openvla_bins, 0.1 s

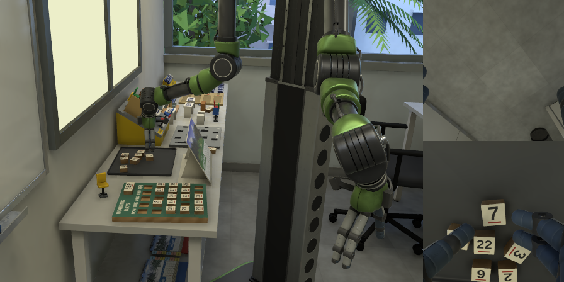R -266 23 1888, -3 94 34, 22 33 -92, 38, tips 0 -28 145, 12 27 146, -12 27 146. L 304 210 896, -3 94 33, 74 -20 64, 126, tips 0 75 145, 12 -74 147, -12 -74 147. Base. Camera 720, 3 -94 -33

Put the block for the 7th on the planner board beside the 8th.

128 132 130 128 128 128 76 128 128 128 128 128 128 128 128 128 128 128 128 128 128 128 255 128 128 128 128 128 128 128 128 128 128 128 128
